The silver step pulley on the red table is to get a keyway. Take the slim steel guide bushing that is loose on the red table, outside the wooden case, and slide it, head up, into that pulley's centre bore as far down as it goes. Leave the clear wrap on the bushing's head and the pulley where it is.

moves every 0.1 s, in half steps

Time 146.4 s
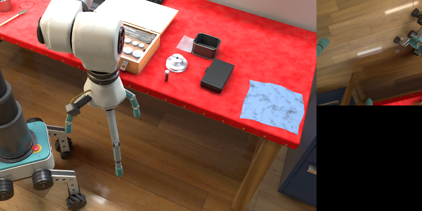C549 R486668367500600500466500594175t500404700i583548700m417548700e471592459

R498498502
R501508510t500506500i495497500m505497500
R506524527t500512500i490494500m510494500
R516548549t500512500i490494500m510494500
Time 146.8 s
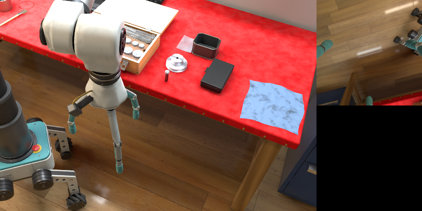C549 R487670369500600500466500594160t500414700i575543700m425543700e471593460

R525568568t500511500i491495500m509495500
R532582579t500511500i490495500m510495500
R534590587t500511500i491495500m509495500
R534592589t500511500i491495500m509495500
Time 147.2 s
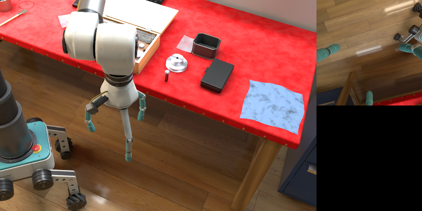C549 R492684382499600500466500594131t500429700i563536700m437536700e468601470

R534594589t500511500i491494500m509494500
R532590587500500498500t500511500i491494500m509494500
R531586581t500511500i490494500m510494500
R527572570t500511500i490495500m510495500
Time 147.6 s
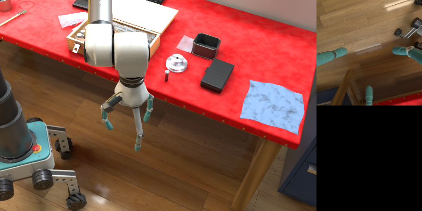C549 R498700396500600500466500594102t500444700i550529700m450529700e463611480

R521558555t500511500i490495500m510495500
R513536536t500512500i490494500m510494500
R505518521t500512500i490494500m510494500
Rt500512500i490494500m510494500
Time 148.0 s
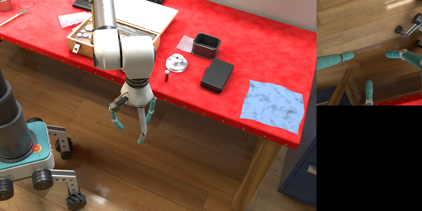C549 R500706402500600500466500594071t500460700i537521700m463521700e460616484

Rt500512500i489494500m511494500
Rt500513500i489494500m511494500
Rt500506500i489494500m511494500
Rt500505500i495497500m505497500
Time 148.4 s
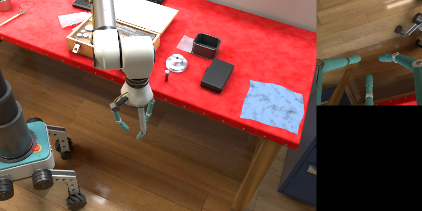C549 R500706402500600500466500594041t500473700i523514700m477514700e460616484

Rt500503499i498499499m502499499
R496494499t500508498i493496498m507496498
R496494501t500501500i498499500m502499500
R496494501t500498501
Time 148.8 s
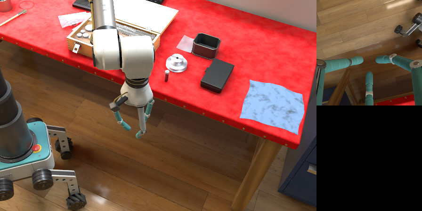C549 R500706402500600500466500594032t500478699i520512699m480512699e460616484

hold
hold
B500500501
B502501508
B505503521
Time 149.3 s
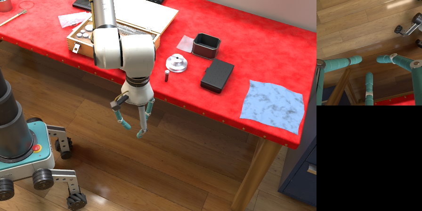C549 R501706404500600500465500594035t500476700i521512700m479512700e460615485

B508505536
B511507551
B514509562
B516510571
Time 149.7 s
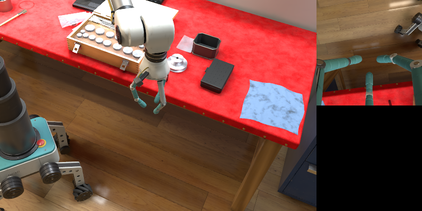C549 R513706431500600500451500587035t500476700i521512700m479512700e460615502

B516511576
B516511578
B516511575
B515509569
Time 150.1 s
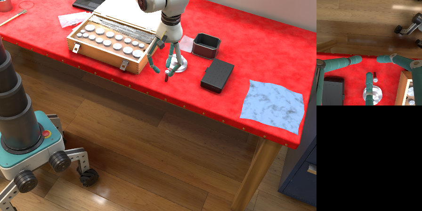C549 R523706472500600500433500575035t500476700i521512700m479512700e455615530

B513508560
B511506548
B508505534
B504502518
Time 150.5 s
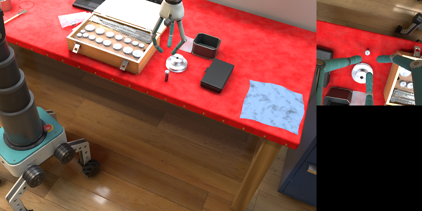C549 R524706496500600500425500566035t500476700i521512700m479512700e450615547

hold
hold
hold
hold
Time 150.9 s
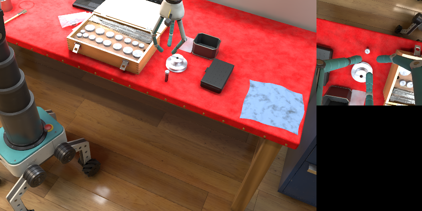C549 R525706496500600500424500565035t500476700i521512700m479512700e450616548

hold
hold
hold
hold
R498514500
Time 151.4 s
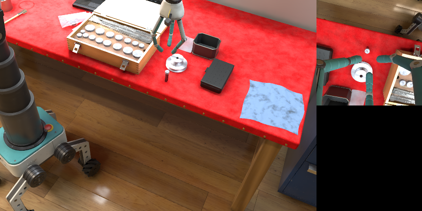C549 R525706496500600500424500565035t500476700i521512700m479512700e449615548

R500532500
R502556498
R504572501
R506584499
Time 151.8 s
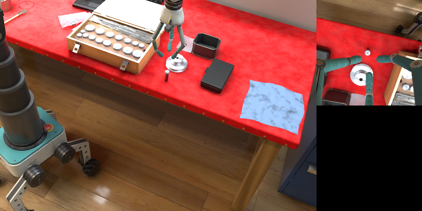C549 R525714496500600500424500565035t500476700i521512700m479512700e450620547

R504588499
R502580498
R500566500
R498548500
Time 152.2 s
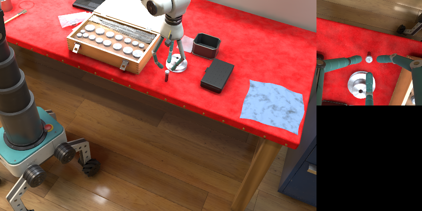C549 R526728496500600500424500565035t500476700i521512700m479512700e452629545

R498532500
R498516500
hold
hold
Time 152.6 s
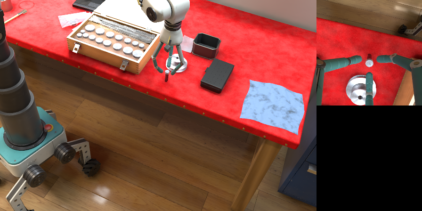C549 R526732496500600500424500565035t500476700i521512700m479512700e452632545

hold
R496502499
R496508499
R496510499
R498508500
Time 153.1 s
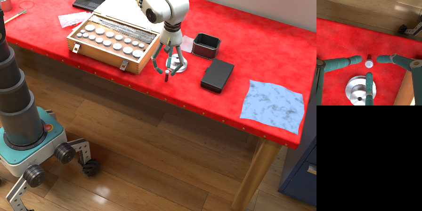C549 R526734496500600500424500565035t500476700i521512700m479512700e452632544

hold
hold
hold
Rt500505500i496497500m504497500
hold
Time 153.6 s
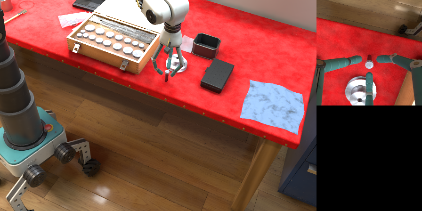C549 R526734496500600500424500565033t500477700i520512700m480512700e452633544

Rt500506500i496497500m504497500
Rt500505500i496498500m504498500
Rt500505500i496498500m504498500
Rt500505500i496498500m504498500
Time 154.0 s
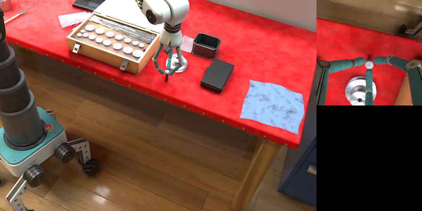C549 R526734496500600500424500565019t500485700i514508699m486508700e452633544

Rt500505500i496498500m504498500
Rt500505500i496498500m504498500
Rt500502499i498498499m503498499
Rt500504498i494496497m506496497
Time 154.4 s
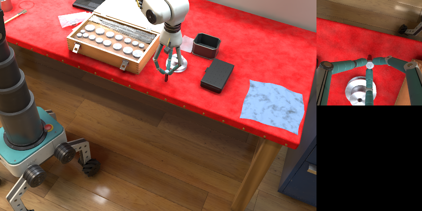C549 R526734496500600500424500565014t500488700i512507700m488507700e452633544

hold
Ri495497498m505497498
hold
hold
R495484503499500496500
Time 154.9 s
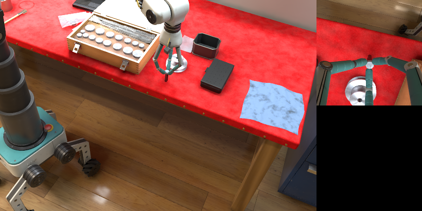C549 R526734496500600500424500565013t500488699i512506699m488507699e452633544

R495466505497500492500
R495440509496500487500
R496422512494500485500e464450525
R497410522494500483500e474392525
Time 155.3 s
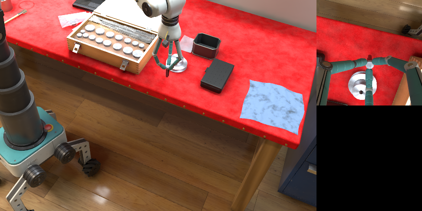C549 R526727497506600498425506565013t500488699i512506699m488506699e447629548

R500404532496500483500e490332515
R501416553496500483500e494306501
R505440581494500483500e492314487
R508468602492500483500e484358484
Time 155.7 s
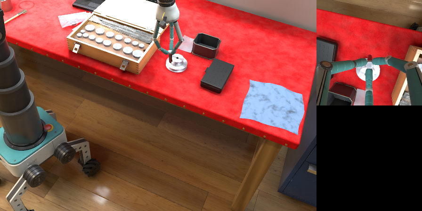C549 R528713504516599496426515565013t500488699i512506699m488506699e444600549

R510490606492500483500e486402484
R508504588494500483500e487444490
R505508565496500485500e497468492
R503508539497500490500e499484496
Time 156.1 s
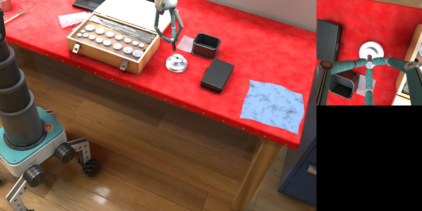C549 R530713519524597492427524564013t500489699i512506699m488506699e441587547

R501502520i495498498m506498498e505494497
R497500506501500496500e504500499
hold
hold
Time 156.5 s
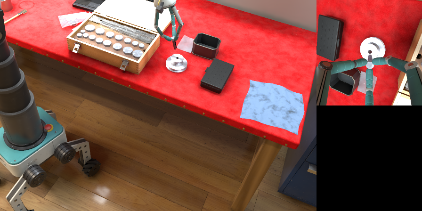C549 R531714523528596492428527564013t500489699i512507699m489507699e440585547

hold
R504512499498500500500
R508526497496500499500
R513538496
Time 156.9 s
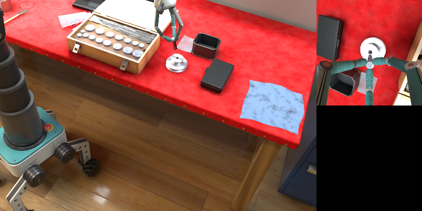C549 R531715522528595491428527564013t500489699i512507699m489507699e441587547

R515540496496500497500
R510532497496500497500
R506524497496500497500
R502516498
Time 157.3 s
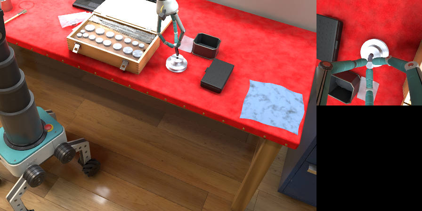C549 R534722522529595489429529563013t500489699i512507699m489507699e444593548

R500512498498500498500
R498508500
R496506501
R492504503
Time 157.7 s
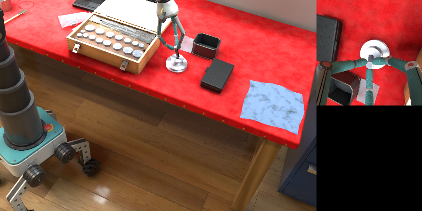C549 R534724522530595488429530563013t500489699i512507699m489507699e444595548

R490502503
R492502501501500504500
R496500499503500508500
R506498497508500515500i494498498m505497498
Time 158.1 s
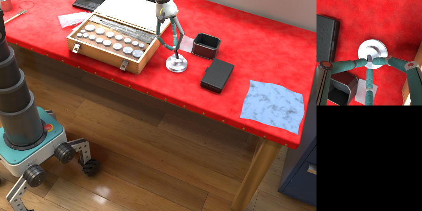C549 R533725522528595488428529563013t500489699i512507699m489507699e444595548

R513496494509500521500e572478461
R517494490513500526500e581480455
R517496490512500528500e581490453
R517496490513500526500e575502456
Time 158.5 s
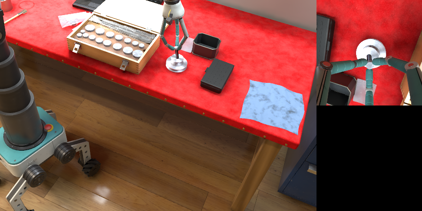C549 R535725521515599494425515565013t500489699i511507699m488507699e456592542

R515496492511500524500e566506459
R511496491507500519500
R507498493506500515500
hold
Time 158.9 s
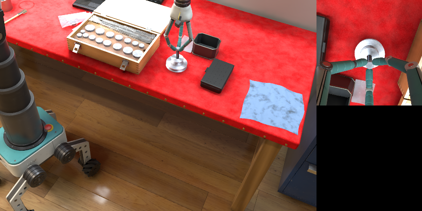C549 R537725520503600499424503565013t500489699i511507699m488507699e465592536

hold
hold
hold
R498496502
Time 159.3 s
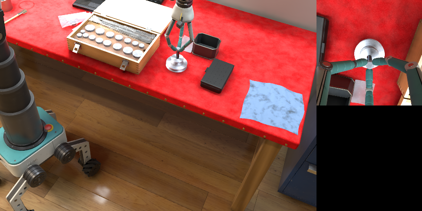C549 R537725520501600500424501565013t500489699i511507699m488507699e466592535

hold
R498500500
R498504500
R498510498
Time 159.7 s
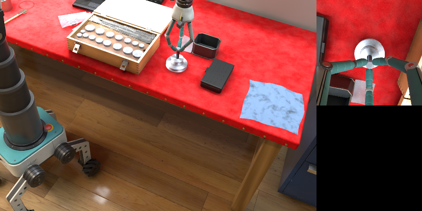C549 R537725520501600500424501565013t500489699i511507699m488507699e466593535

R500514498
R498520498
R498524500e508536503
R498528500e503542506
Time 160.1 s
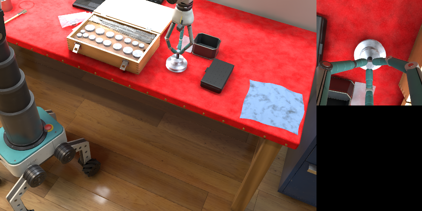C549 R537729520501600500424501565013t500489699i511507699m488507699e467595535

R498528500e496548512
R498524502t500503499i495496499m506498498e501540506
R496518499e506530501
R498512500e509516495
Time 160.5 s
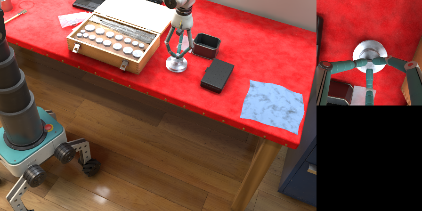C549 R538733520501600500424501565013t500489699i512507700m489507699e466601537

R496508499e509512495
hold
R496498499i494498498m505497498
hold
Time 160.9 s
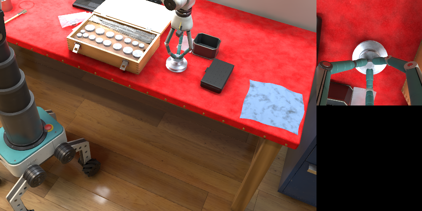C549 R537735520501600500424501565013t500489699i512507700m489507699e467602537

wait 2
Rt500502500i496499499m504498499
Rt500501500i499500500m501499500
Rt500499500i501500500m499500500
Ri501501500m499501500
Rt500498500i502501500m499501500
Rt500497500i502501500m498501500
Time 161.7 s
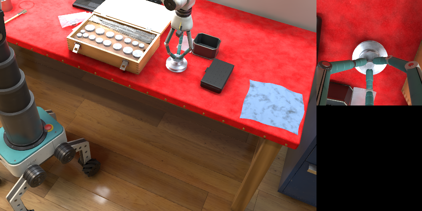C549 R537735520501600500424501565017t500487699i513508700m487508699e467602537

Rt500493500i505503500m495503500
Rt500490500i507504500m492504500
Rm494503500
hold
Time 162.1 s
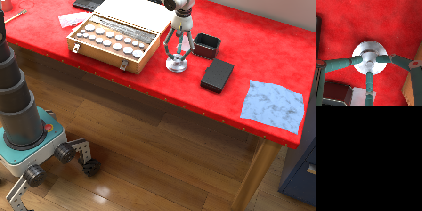C549 R537735520501600500424501565034t500477700i520512700m480512699e467602537

R498496500
R498486500
R498472500
R496450499
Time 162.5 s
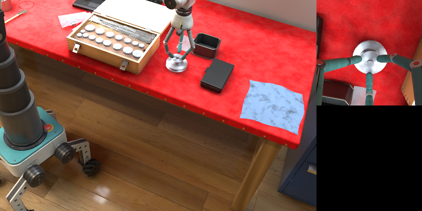C549 R538733520501600500424501565036t500476700i521512700m479512699e466601537

R496430499
R498412500
R496402499
R498398502
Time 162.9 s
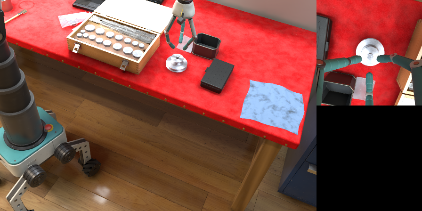C549 R538719520502600500424501565036t500476700i521512700m479512699e463593538

R496404499
R498420500
R496440499
R498462500
